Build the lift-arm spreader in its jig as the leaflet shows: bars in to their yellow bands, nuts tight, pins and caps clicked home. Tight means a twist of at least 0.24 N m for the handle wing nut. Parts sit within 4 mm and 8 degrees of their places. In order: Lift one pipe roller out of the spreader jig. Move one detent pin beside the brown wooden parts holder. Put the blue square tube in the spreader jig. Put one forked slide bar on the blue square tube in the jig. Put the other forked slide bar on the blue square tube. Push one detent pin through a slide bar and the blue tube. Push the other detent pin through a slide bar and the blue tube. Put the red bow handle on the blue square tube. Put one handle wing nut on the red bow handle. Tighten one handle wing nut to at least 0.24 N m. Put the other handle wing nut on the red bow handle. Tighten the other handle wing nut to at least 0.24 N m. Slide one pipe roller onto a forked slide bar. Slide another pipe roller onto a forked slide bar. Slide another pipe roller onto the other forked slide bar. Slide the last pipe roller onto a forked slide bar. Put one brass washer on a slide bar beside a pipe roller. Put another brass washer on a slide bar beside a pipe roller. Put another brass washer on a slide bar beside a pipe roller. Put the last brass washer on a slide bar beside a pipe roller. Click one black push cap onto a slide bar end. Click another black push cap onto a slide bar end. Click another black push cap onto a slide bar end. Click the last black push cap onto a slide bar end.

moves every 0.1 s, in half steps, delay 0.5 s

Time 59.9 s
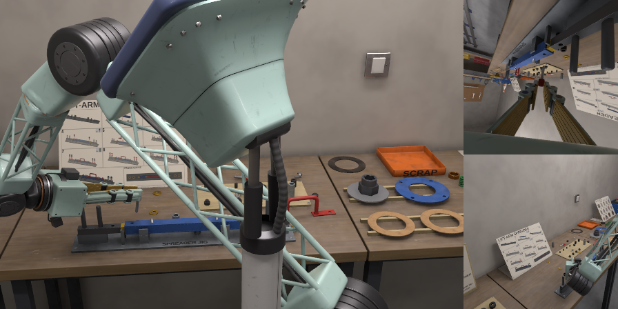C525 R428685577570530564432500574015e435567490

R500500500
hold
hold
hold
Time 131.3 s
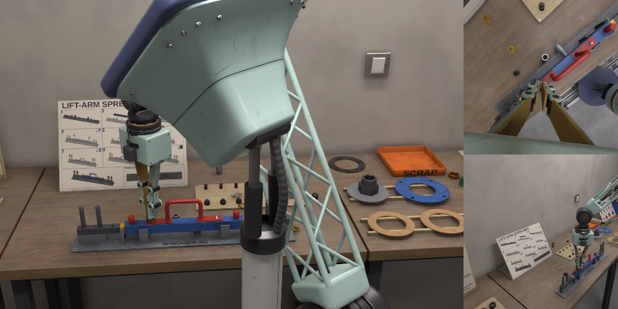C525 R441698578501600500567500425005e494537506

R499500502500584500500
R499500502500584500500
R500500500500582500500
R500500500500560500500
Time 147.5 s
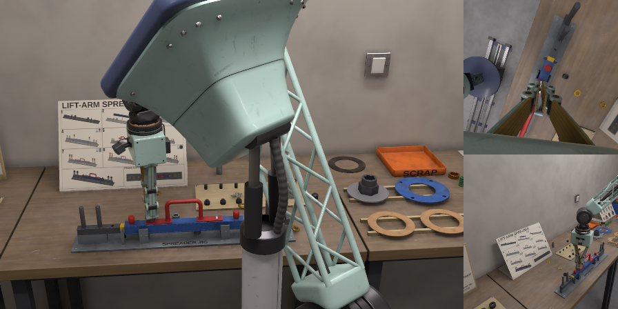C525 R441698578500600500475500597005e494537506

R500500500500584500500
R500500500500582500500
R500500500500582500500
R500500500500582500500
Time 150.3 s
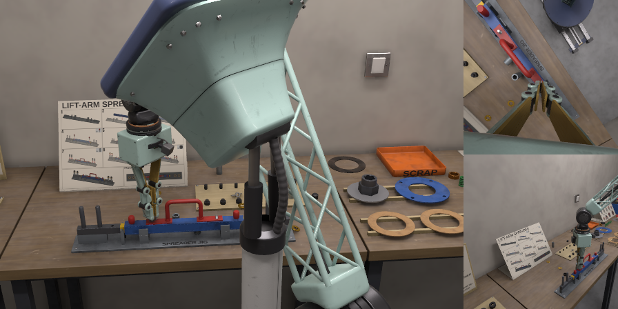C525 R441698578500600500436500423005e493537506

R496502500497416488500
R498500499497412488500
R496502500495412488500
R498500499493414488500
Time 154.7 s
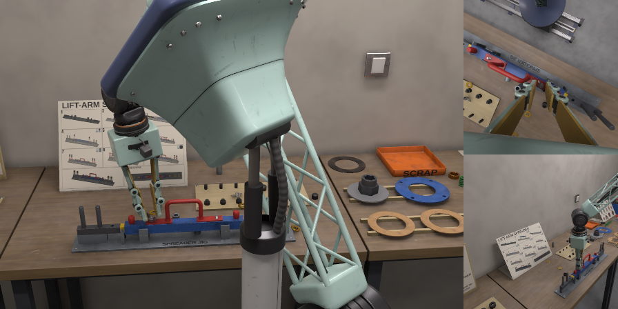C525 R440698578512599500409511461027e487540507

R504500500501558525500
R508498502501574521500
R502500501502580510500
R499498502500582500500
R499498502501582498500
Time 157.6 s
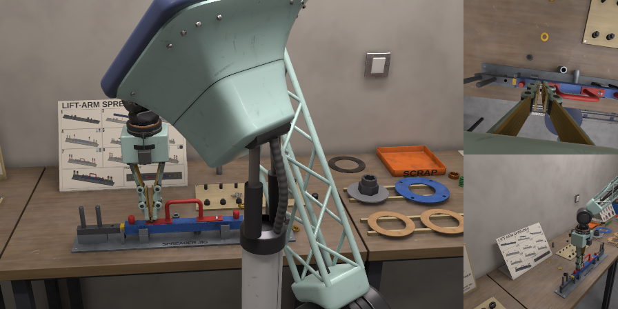C525 R441699578500600500600500500007e494537506

R498500499499574502500
R500500500500470500500
hold
hold
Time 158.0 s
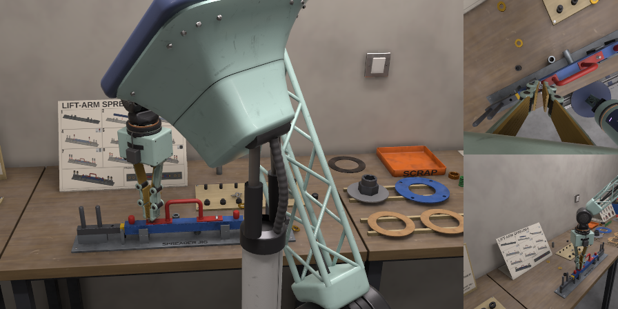C525 R441698579501600500582500443011e493537506

hold
hold
R498500499500512500500
R498500499500522500500
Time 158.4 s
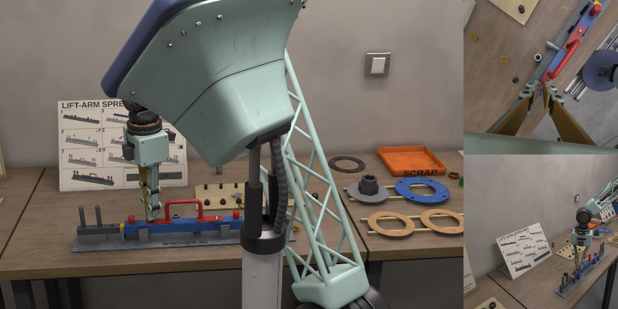C525 R441698579501600500558500418011e493537506

R500500500499518502496
R500500500499508502497
hold
hold
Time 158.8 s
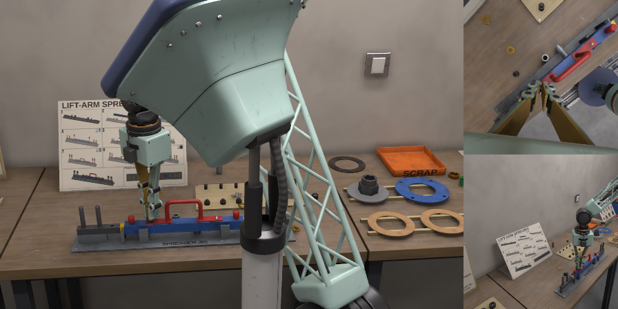C525 R441699579501600501572500430006e493537506

R500500500500502500507
R500500500500504500500
hold
hold
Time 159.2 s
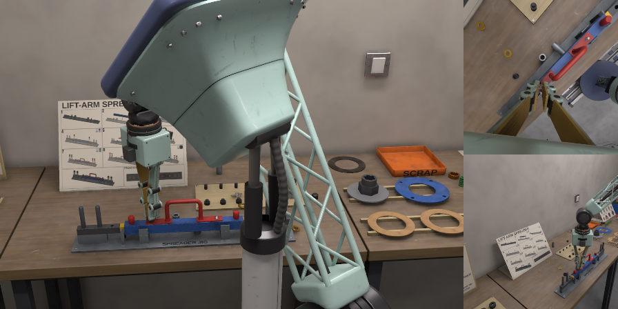C525 R441698579501600500564500423008e493537506

R500500500500510500500
R500500500500518500500
R498500499500516500500
hold
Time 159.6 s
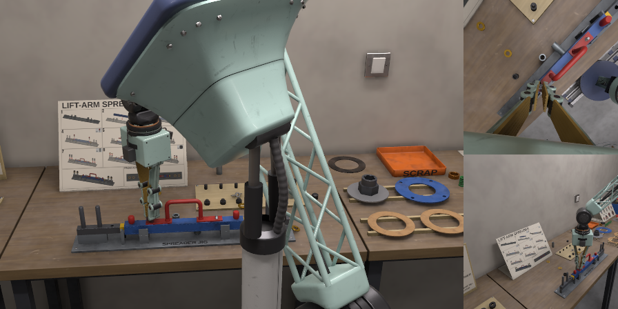C525 R441698579501600500564500423009e493537506

hold
R500500500500500500500
hold
hold
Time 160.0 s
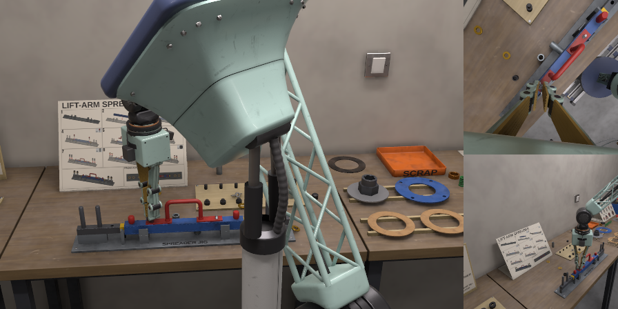C525 R441698579501600500559500419011e493537506

hold
R500500500500500500500
hold
hold
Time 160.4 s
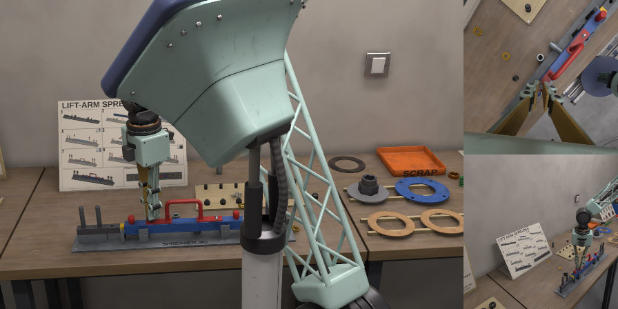C525 R441698579501600500559500419010e493537506

hold
R500500500500502500510
R500500500500502500503
hold
R498500499499492502500
R496498498499470502500
R499482497499460502500
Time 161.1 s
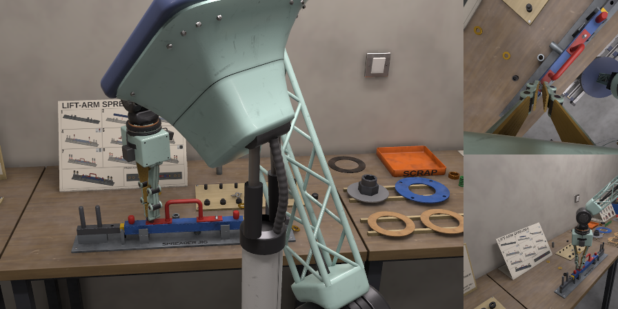C525 R441698579501600500560500420010e493537506

R499458497499466502500
R501456498499482502500
R500476500500494500500
R499498502
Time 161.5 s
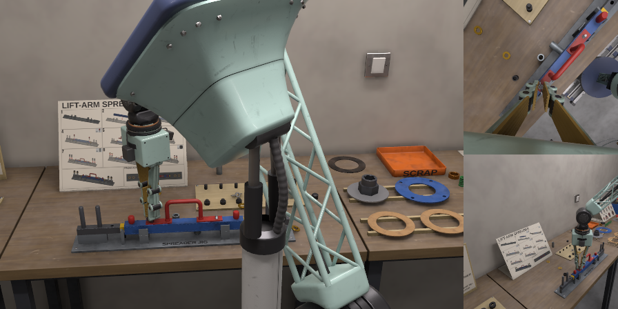C525 R441698579501600500561500421013e493537506

hold
R500500500500500500539
R502476501500498500500
R506442505500496500500
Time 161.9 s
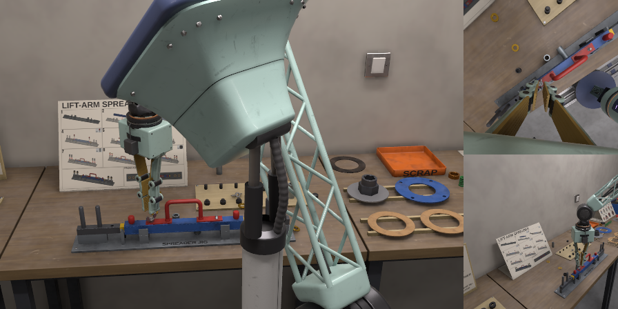C525 R441692578499600500578501437013e496534503

R523422522499490502500
R545426544497478501500
R563460566496468500500
R576500577496462500500
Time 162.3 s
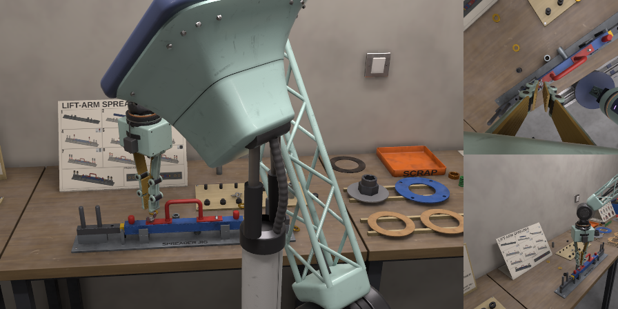C525 R441692578500600500578500437013e496534503

R582532582496460500500
R582544582498460499500
R580546581498462499500
R580548581498462499500
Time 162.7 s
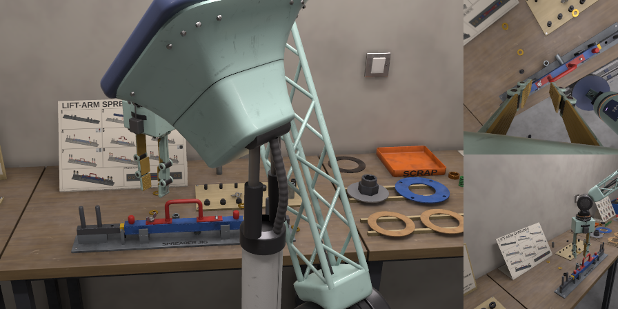C525 R446678583499600500583501444052e502531500

R580548581499460497500
R580548579501460498500
R580548579501462498500
R581548580501462498500
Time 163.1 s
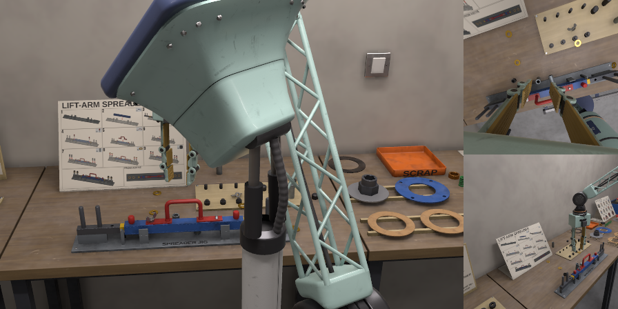C525 R462681599498600496595501470052e508535512

R576548577502462496500
R571550573502464496500
R560550560502470496500
R547548545502480496500
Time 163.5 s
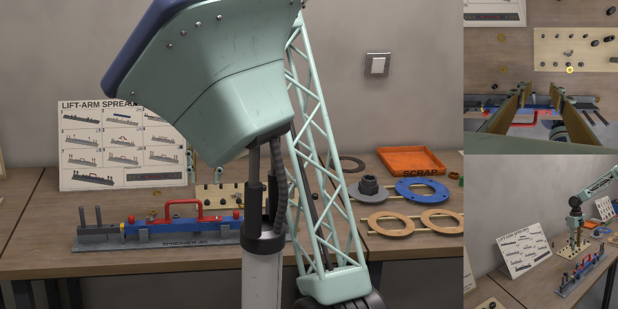C525 R479691615499600492600501499052e513544527

R525534526504488497500
R510516512
hold
hold
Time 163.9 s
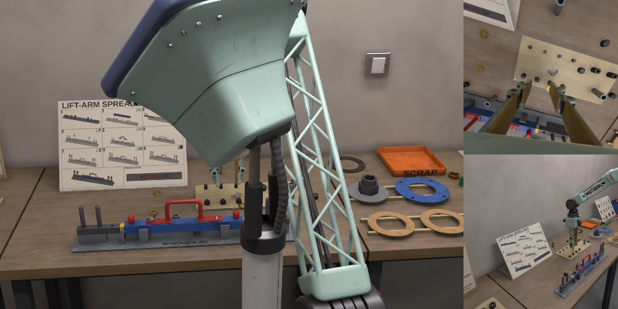C525 R495700631501600491597501526052e518554542

hold
hold
hold
hold
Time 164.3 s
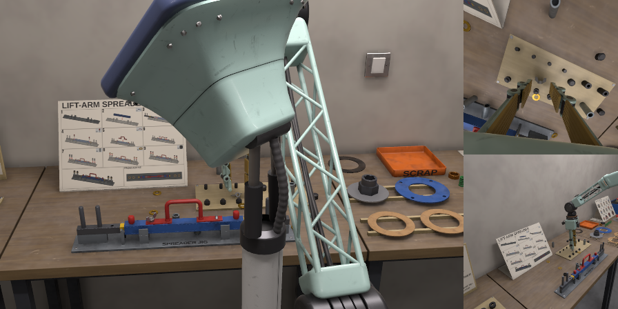C525 R501707638503599490593501536052e520559549

R498518499
R496536498501498498500
R496544498
R498532499
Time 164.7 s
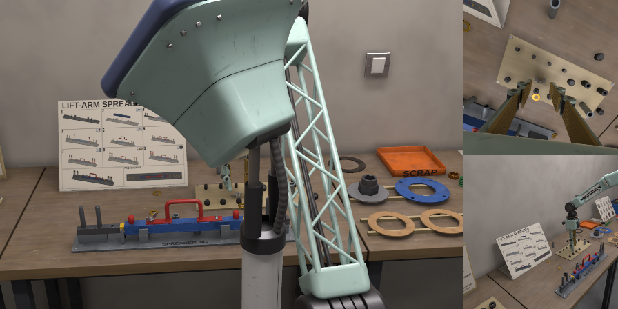C525 R501707637503600492593500536052e520559548

R500516500502500501500
R500506500
hold
hold
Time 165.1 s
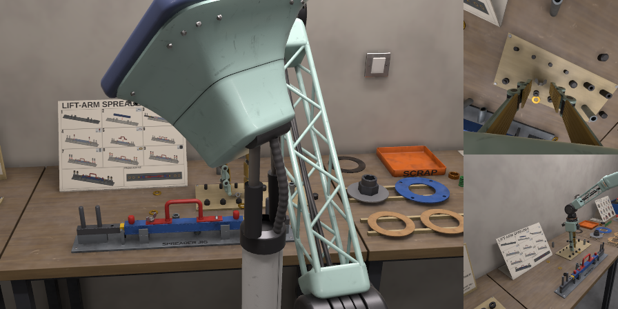C525 R501712637504600492593499536052e519560549

R500502500500500500460
R500502500500500500460
R500502500500500500460
R502502501500500500460
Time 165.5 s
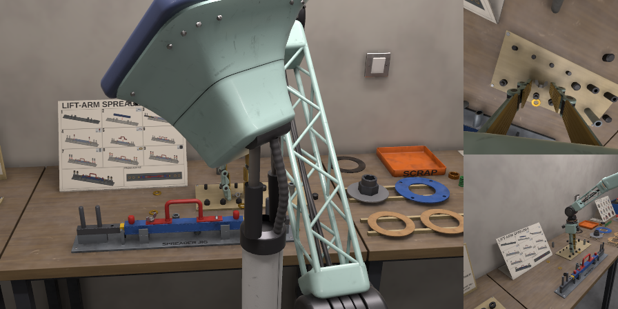C525 R501715637504600492593499536052e518562551

hold
hold
R500496500
R499472497501502498500
R497448488500510500500
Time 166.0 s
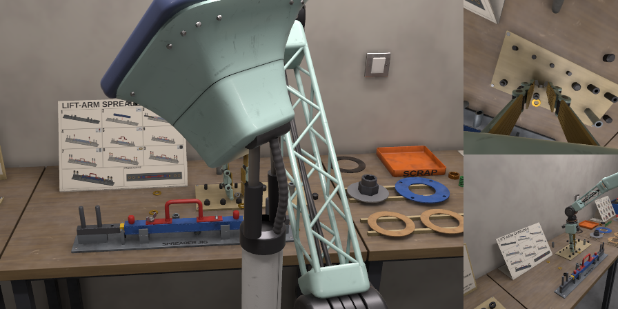C525 R501715637504600492593500537035e519561551

R491444454500530500500
R485464421498552499500
R480488399498564499500
R479508396497568501500
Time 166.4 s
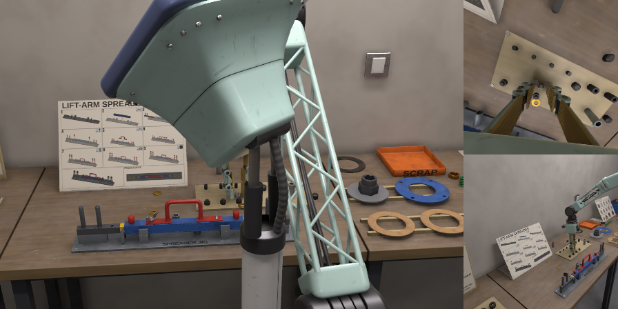C525 R501715637504600492593500536035e519561550

R480528399496566503500
R482538409495560502500
R489548437495542502500
R493552468497522501500
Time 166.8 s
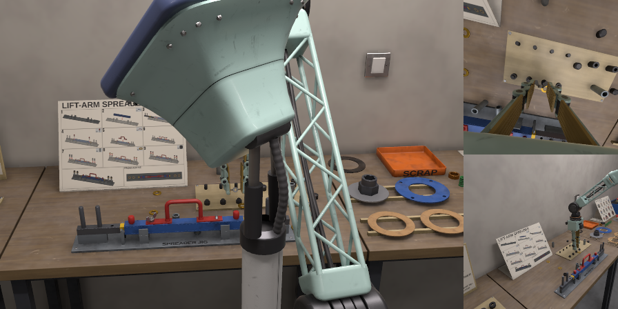C525 R498705626502600493599499510035e519553541

R498536490497508501500
R499514497
hold
R500502500
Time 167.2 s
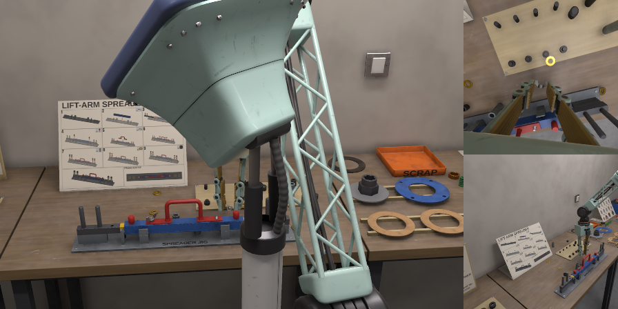C525 R494711606498600493594499465035e518545531

R500500500
hold
hold
hold
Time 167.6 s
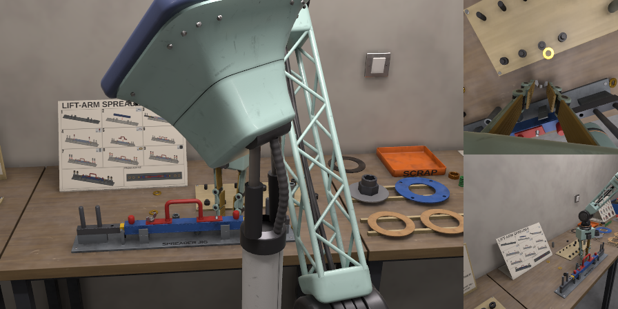C525 R494717603497600492591499459035e518546533

R500500500500500500513
hold
hold
hold
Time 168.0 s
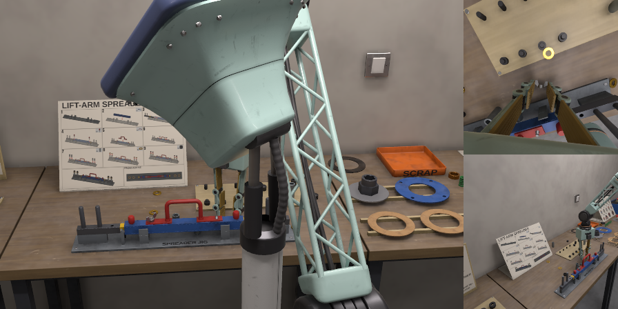C525 R494717603497600492591499459035e518546533

hold
hold
R500470500497500501504
R500444500492500503500
R503440504475500510500
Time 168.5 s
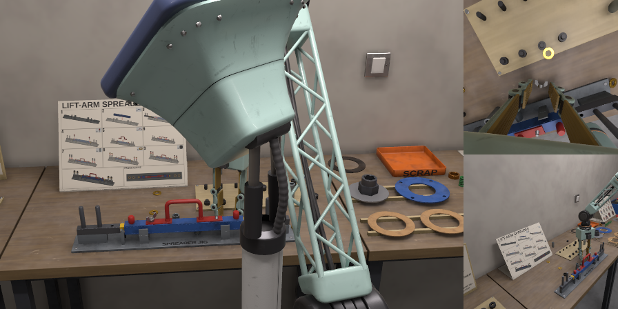C525 R494717603497600492591499459048e518546533

R503462508458498517500
R504482511446498525500
R503490508442500527500
R504500511445500527500
R503502508446500525500
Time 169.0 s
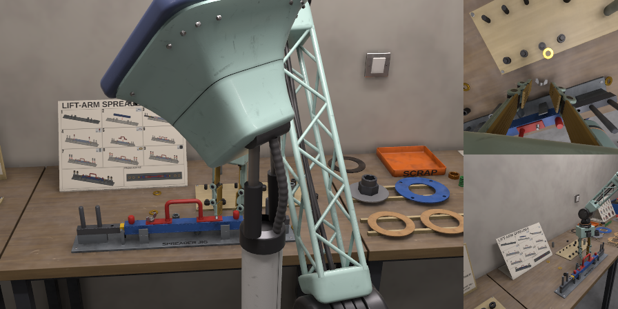C525 R494711603496599490591499460052e519544530

R503504508448500524500
R505510509447500523500
R505510507448500524500
R504520506452502521500
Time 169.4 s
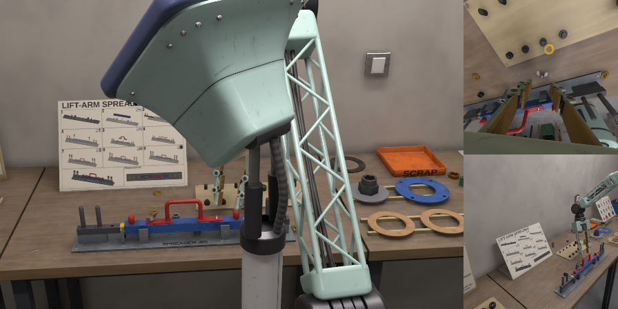C525 R494705605483590460592500461052e525556547

R505524504458502517500
R501520503472500513500
hold
hold
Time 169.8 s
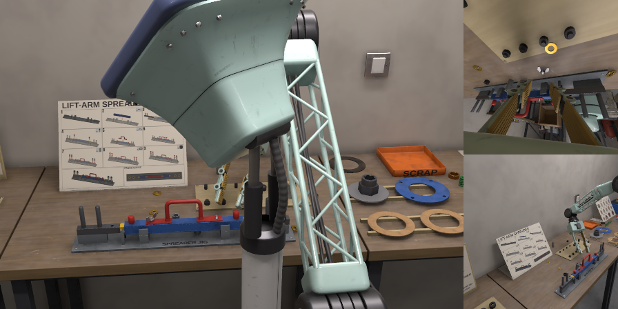C525 R495705607471568432592500461052e530580568

hold
hold
hold
hold
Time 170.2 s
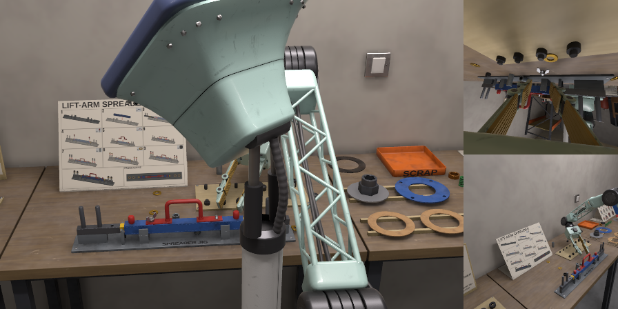C525 R496709608465544417592501461052e533602582

hold
hold
R504518502500504500500
R505534504501506498500
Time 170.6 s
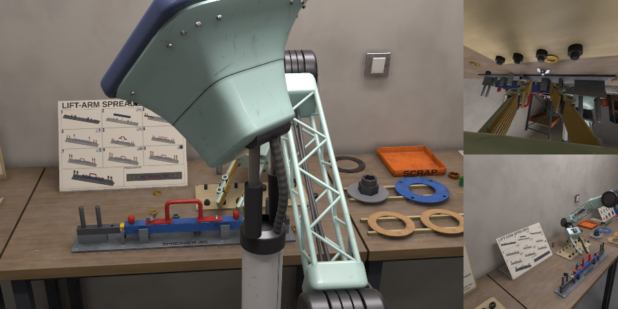C525 R496709608464542417592501461052e533604583

R505540504500506500500
R501530503500504500500
R499518502
hold
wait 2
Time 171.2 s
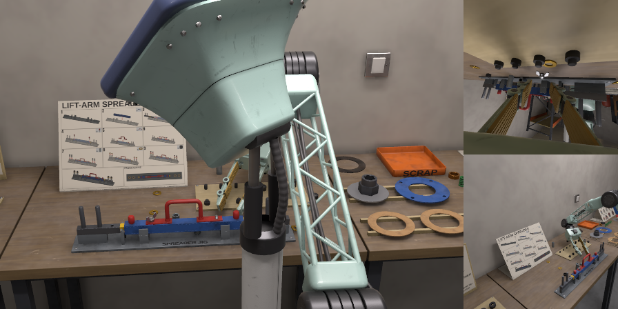C525 R496712608463542418591501459052e534606584

R500500500500500500460
R500500500500500500460
R500500500500500500460
hold
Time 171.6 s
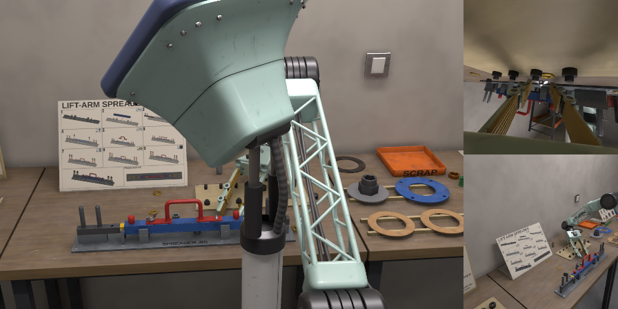C525 R496717609461542418590501457052e535609585

R500500500500500500460
R500500500500500500490
R500496500503500499490
R498476495512506495490
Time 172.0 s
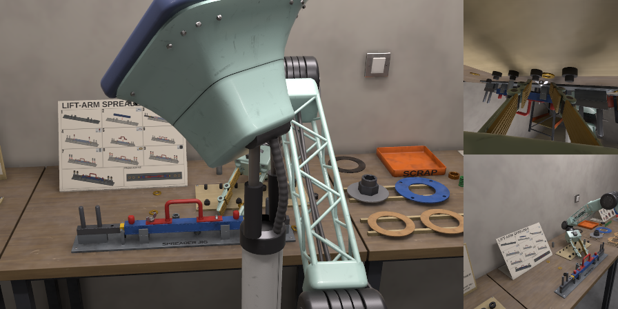C525 R496717609461542418590501457049e535608585

R495452488520512490500
R492446485529516485500
R489460486534518481500
R490468484534518481500
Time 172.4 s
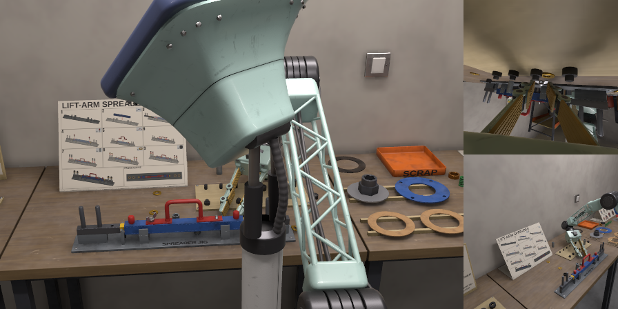C525 R496717609461542418590501457035e535608585

R490472484535518479500
R490474484535518475500
R490476484535520473500
R488476483536520471500
